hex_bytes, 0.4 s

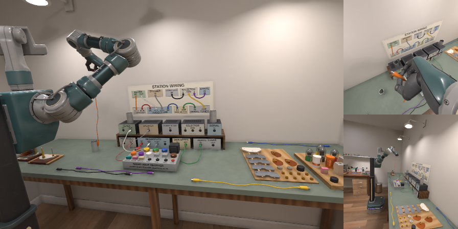R -473 -71 1040, -45 77 45, 81 13 57, 0, tips 20 35 106, 19 56 107, 6 46 62, -10 43 56, -22 42 50. Base. Camera 529, -1 21 98, 100 6 0

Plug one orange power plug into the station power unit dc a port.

803808805800800800FFF800800800800800800800800800800800800800800800810D197FF
